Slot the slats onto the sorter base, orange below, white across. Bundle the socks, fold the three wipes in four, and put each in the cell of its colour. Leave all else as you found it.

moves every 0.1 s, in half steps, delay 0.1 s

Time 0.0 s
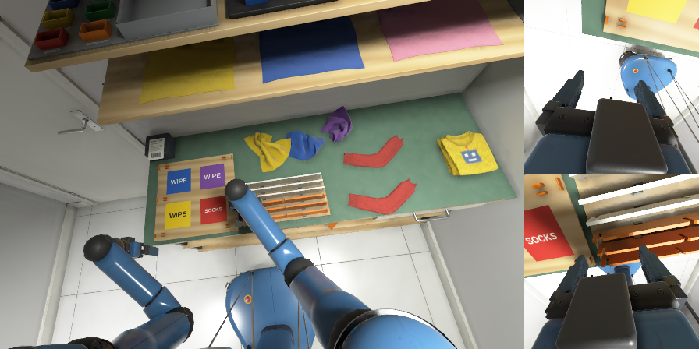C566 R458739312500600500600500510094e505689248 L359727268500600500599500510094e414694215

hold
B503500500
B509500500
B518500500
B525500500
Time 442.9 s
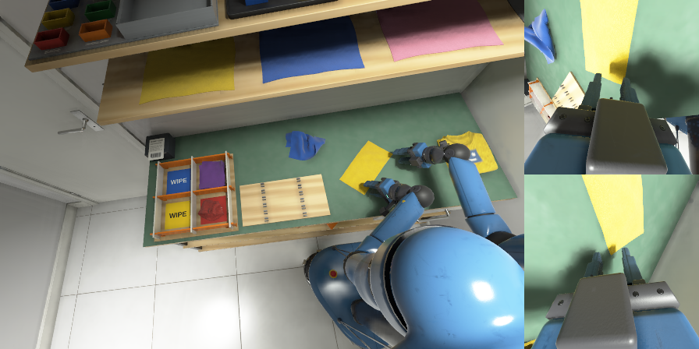C566 R620748366463584539446447565042e648695264 L582748335468585542555553435042e547694252

R494486487483526493500 L488484528487528490500
R494488487484528496505 L489490531485530490505
R494492487483528495500 L489492533485530490500
R492494487483526495504 L487492534487530492504
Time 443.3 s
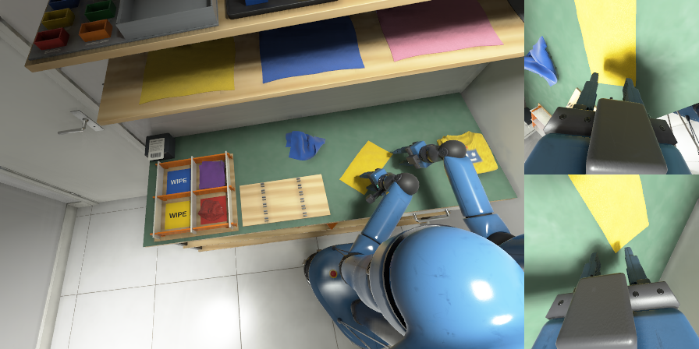C566 R618745363474591534460458581051e648694264 L580745342484591538541541419051e546695252

R490494486484526496500 L487492534487530492500
R490494486484528496505 L487494532485530492505
R490494486483528495500 L487494532485530492500
R488496486483528495505 L489492533487530492505
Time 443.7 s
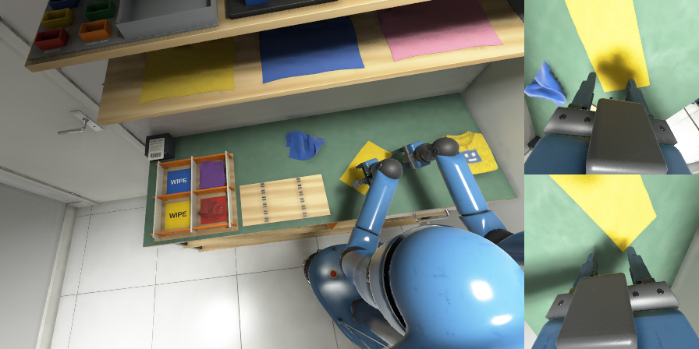C566 R616744360484595527477470593061e646694267 L577744349499596530523529407061e547694257

R488496486483528495500 L491494531485530492500
R488498488484528498503 L494498529485530492503
R483500489488530500500 L496502526488530496500
R479502489490530502504 L501504522490532500504
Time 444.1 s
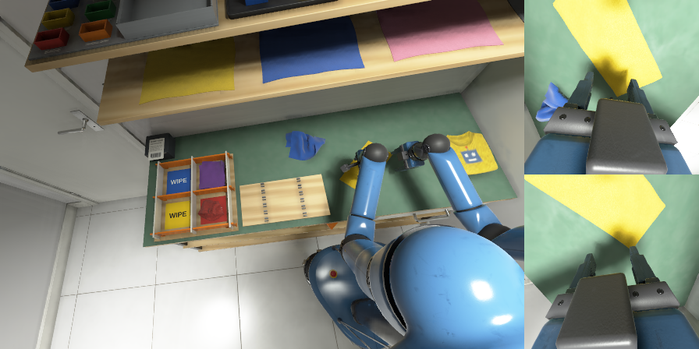C566 R613744358490598520496480598064e644694271 L576744355508598520505520402064e548692267

R477504488489532504500 L505506521491532503500
R477506490491532505504 L505506521491532503504
R477508494493532503500 L507508519491532503500
R477510494491532503504 L507508521491532503504
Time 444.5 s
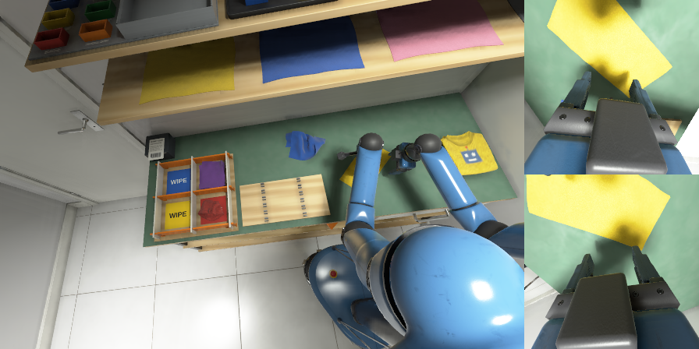C566 R608745356492598516521486597072e643693273 L577746360510599511480513403072e550689276

R475508494491532505500 L507508521492532501500
R475508492491534505504 L507506521492534501504
R475508492491532503500 L507508519491534503500
R477508492491532503503 L507508519491532503503
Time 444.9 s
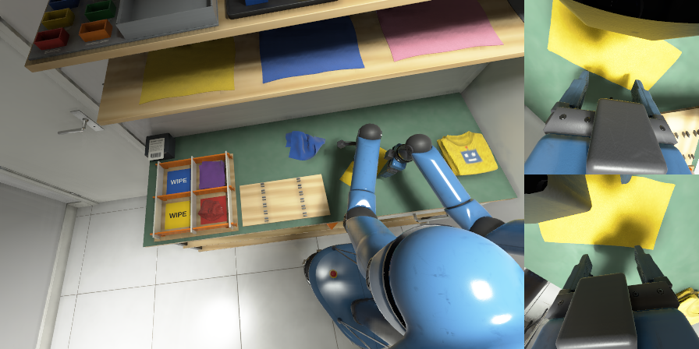C566 R602747354493599511545494589080e640692276 L578748364510599501455506411080e552685286

R479508495493530503500 L505506519492528501500
R481506495493524503500 L504504517494524501500
R484504496495518503500 L502504512496518501500
R490502497496512501500 L503502507498514502500
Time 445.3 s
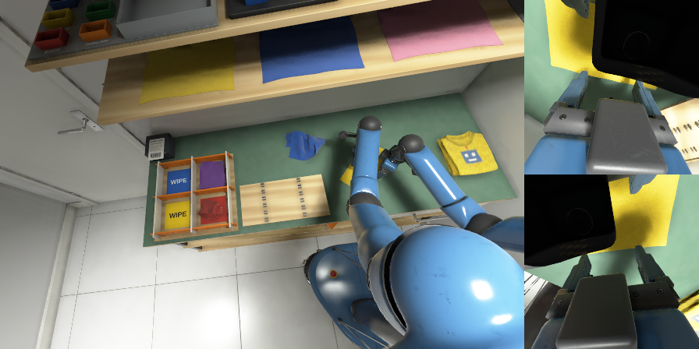C566 R598749353492599507562499578083e639692277 L579749368508599494438500422083e554680295

R496500497498506502500 L502500502
hold
hold
R500500500
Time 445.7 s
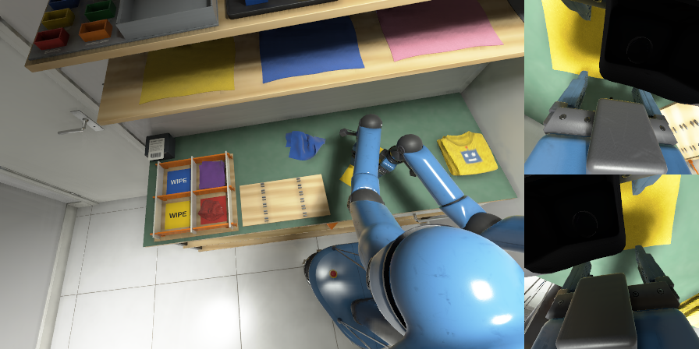C566 R598749353492599507563500577083e638692278 L579749368508599494437500423083e555679296

hold
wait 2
R498518502 L502518498
R495538505 L504538499
R495544505 L504546499
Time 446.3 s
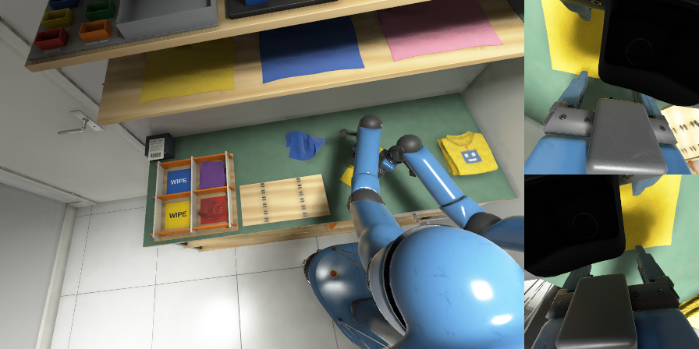C566 R597754354492599507563500577083e638691279 L580754368508599494437500423083e555678297

R495540505 L504542499
R497524504 L502524498
hold
hold
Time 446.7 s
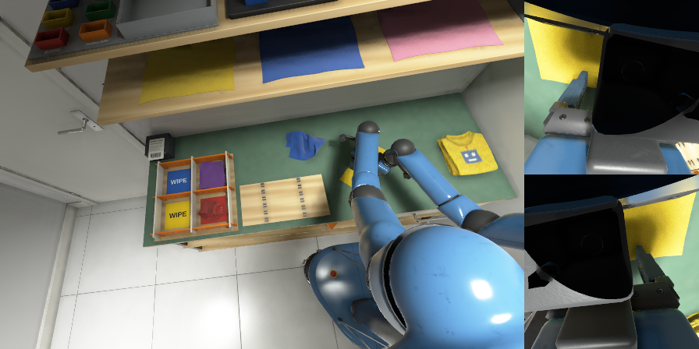C566 R597759355492599507563500577083e637691280 L580759368508599493437500423083e556677298

R500500498
hold
hold
R500502500 L502504500
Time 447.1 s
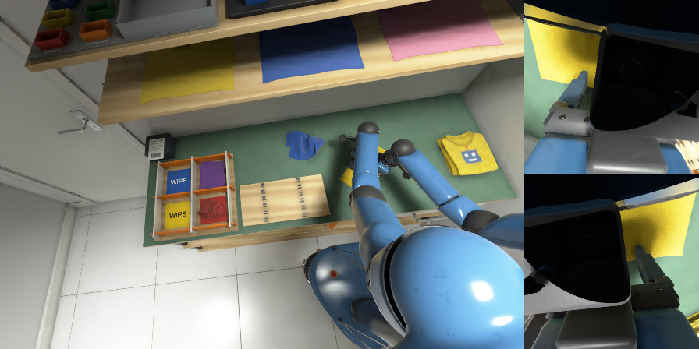C566 R597759355492599507563500577083e637691280 L580759368508599494437500423083e556677298

R500504500 L502506500
L500506498
R500504500500500500495 L500506498500500500495
R500506500
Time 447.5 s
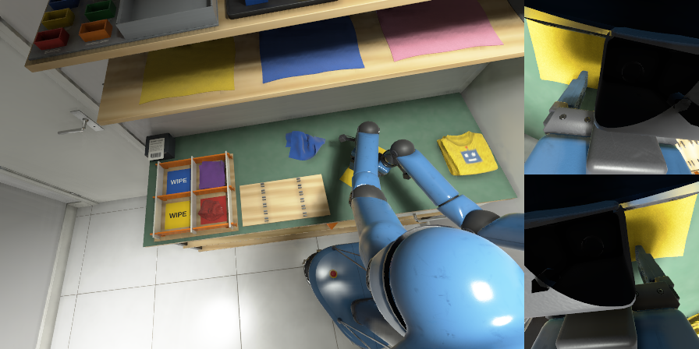C566 R597760355492599507563500577083e637691280 L580760368508600494437500423083e556677298

R500508500
L500508498
hold
hold
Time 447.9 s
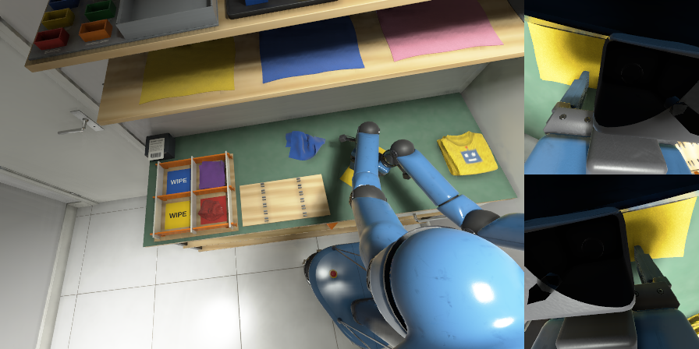C566 R597760354492599507563500577078e637691280 L580760368508600494437500423078e556677298

R500508500500500500493 L500508500498500498493
hold
R502508500500500500493 L500506498500500500493
hold
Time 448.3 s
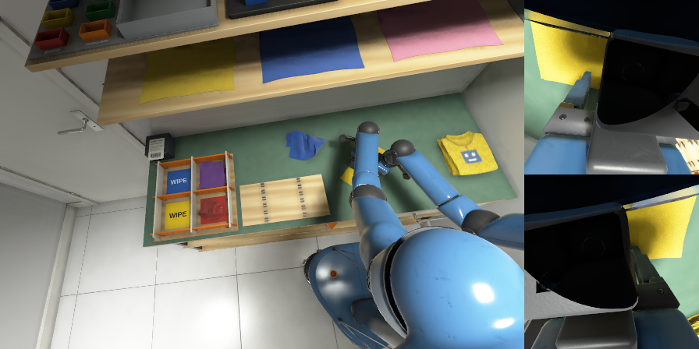C566 R596760354492599507563500577066e637691280 L580760368508599494437500423066e556677298

L500508500
hold
R500506500500500500494 L500508500498500498494
hold
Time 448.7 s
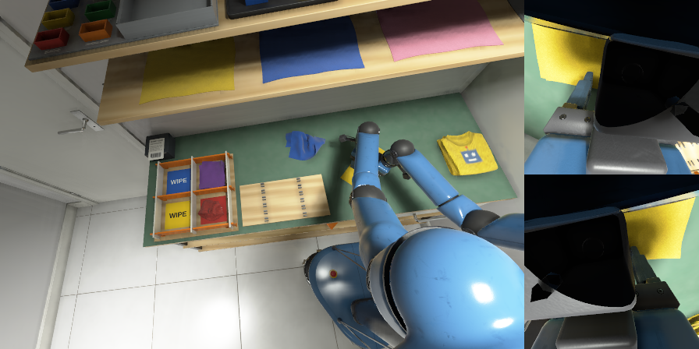C566 R596760354492599507563500577060e637691280 L581760368508599494437500423060e556677299

R500508500500500500493 L500508498500500500493
hold
R502508500500500500493 L500506498498500500493
hold
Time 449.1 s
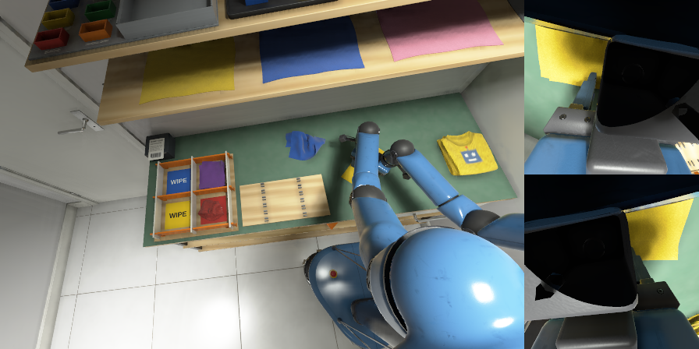C566 R596760354492599507563500577048e637691280 L581760368508600494437500423048e556677299

R502508500500500500494 L500508500500500498494
hold
hold
hold
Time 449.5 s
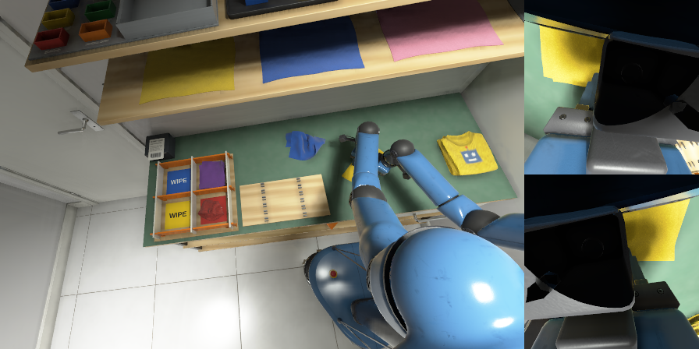C566 R596760355492599507563500577042e637691280 L581760368508599494437501423042e556677298

R502508500500500500493 L500510500498500500494
hold
R500508500498500500493 L500508498500500500492
hold
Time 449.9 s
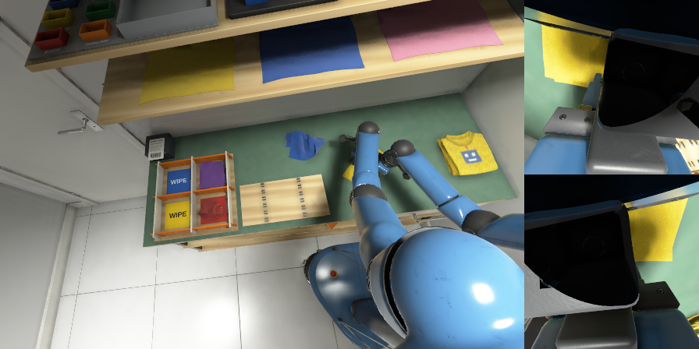C566 R597760355492599507563500577030e637691280 L581760368508599494437500422030e556677299

R500510500500500500493 L500508498498500500494
hold
R500508498500500500493 L500510498500500498493
hold
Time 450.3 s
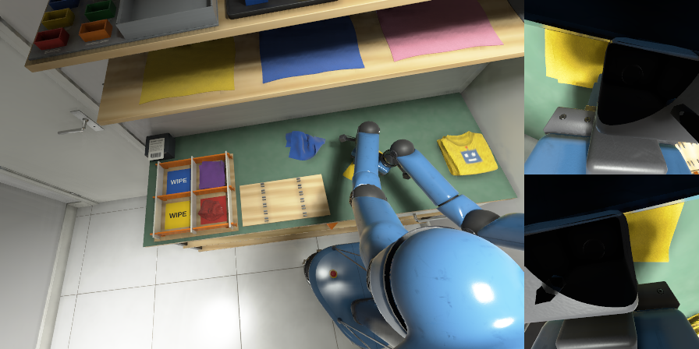C566 R596760355492599507563500577018e637691280 L581760368508599494437500422019e556677298

R502508498500500500491 L498508500498500500491
R502508500498500500491 L500508500498500500491
R502510500 L500508502500500500495
R502510500500500500495 L500508502500500500495
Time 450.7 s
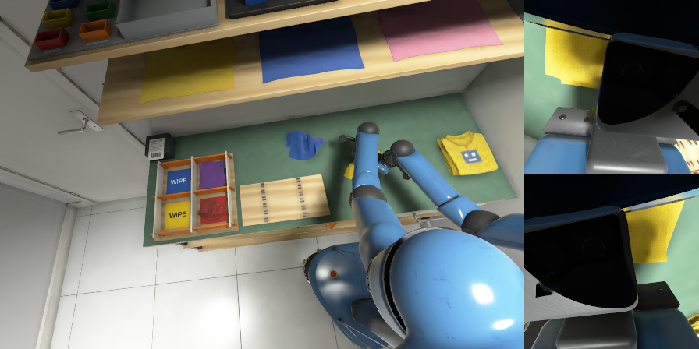C566 R596760355492599507563500577008e637691280 L580760368508599494437500422007e556677298

hold
R502508500
hold
L500508502500500498490
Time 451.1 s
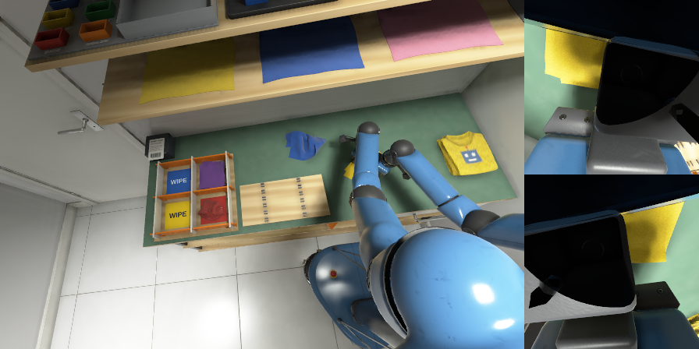C566 R596760355492599507563500577004e637691280 L580760368508599493437500422006e556677299

hold
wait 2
R502506500 L500504502
R502502500 L500502502
L500500502
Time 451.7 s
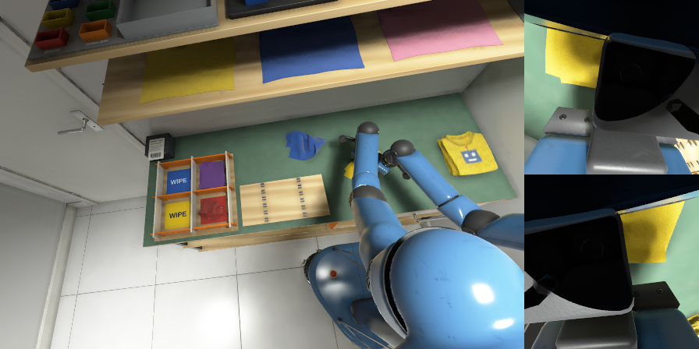C566 R596760355492599507563500577004e637691280 L581760368509599493437500422005e556677298

hold
hold
R500502498
hold
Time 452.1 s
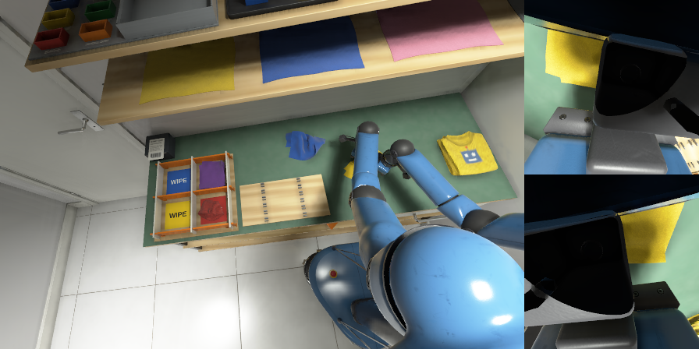C566 R596760355492599507563500577004e637691280 L581759368509599493437501422004e556677298

hold
hold
R502484498 L498484500
R502468498 L498468500
R500460500 L498462500
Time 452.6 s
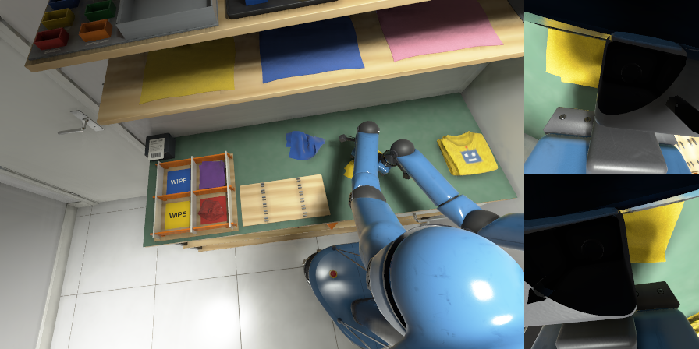C566 R597756355492599507563500577004e638691279 L581756368509599494437501422004e555678296

R500462500 L500464500
R500478500 L500478500
R500494500 L500492500
hold
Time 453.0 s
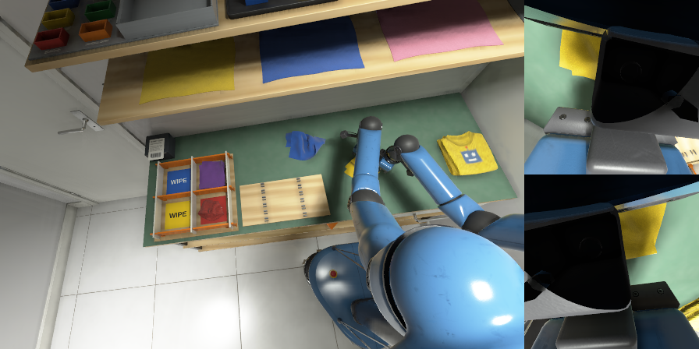C566 R597751355492599507563500577004e638691279 L581751368509599494437501422004e555679295

hold
hold
hold
R498490498500498500500 L496490499
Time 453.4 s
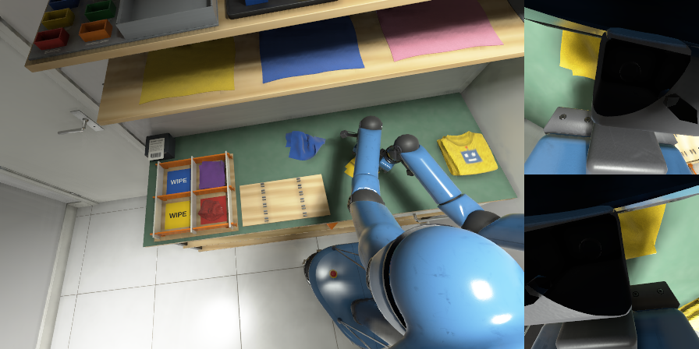C566 R597751355492599507563500577004e638691279 L581751368509599494437500422004e555679295

R496480497500496498500 L492480497502496500500
R494470497502494498500 L489470494502494498500
R490460499502490498500 L485462494502492498500
R484452500505488497500 L477454494504488499500
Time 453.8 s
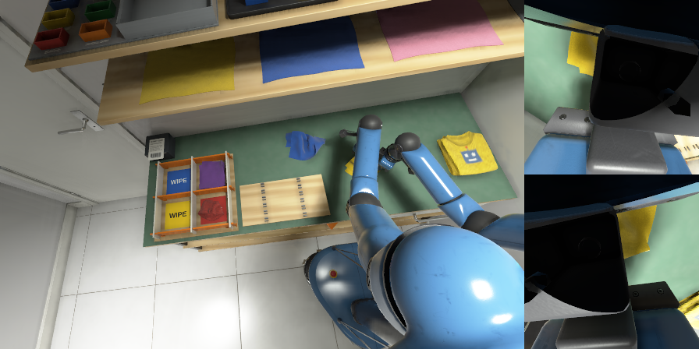C566 R595745354492599508559498580004e637691279 L578745367510599496440502420004e553682292

R477448503505486495500 L469450493505484497500
R471452504507482495500 L460454494507482497500
R466458509509478495500 L454458497509480497500
R462460510509478495500 L454460499509478495500
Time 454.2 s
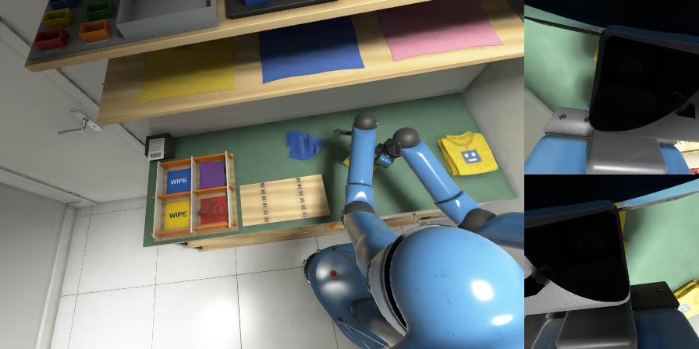C566 R588733356495599514546490588004e634690281 L569733366513599504454509412004e549685286

R462460512507478495500 L452462499509478495500
R462460512509478495500 L450462498509478497500
R462462512509478497500 L452462499509476497500
R463464515509476497500 L454464499509476497500
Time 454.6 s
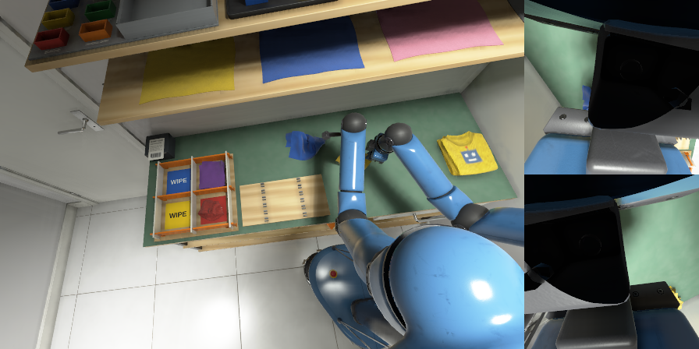C566 R579725359494598519530484594004e629688285 L559725365515598513470517406004e545688281

R465468515510476498500 L456468499510476498500
R465470515512476498500 L458472500512474500500
R467472517512474498500 L460472498512472500500
R465472517512472498500 L460472498512472500500
